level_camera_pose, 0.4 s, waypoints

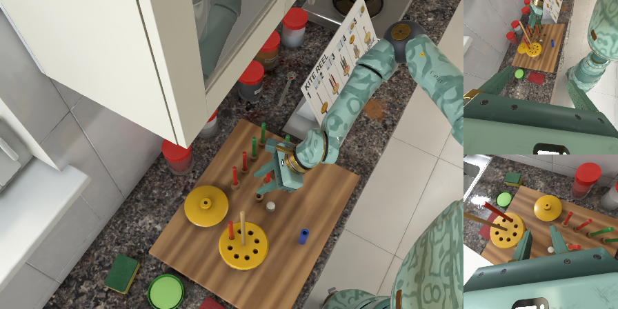R 37 1074 489, -64 76 -7, -10 0 99, 36. L 34 814 -39, 4 67 75, 83 39 -39, 110. Camera 1325, -3 88 47, 100 3 0
R509769372436576493490500599036 L508704240504567575583539461110

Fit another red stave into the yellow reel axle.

R526779392436575516525501597036
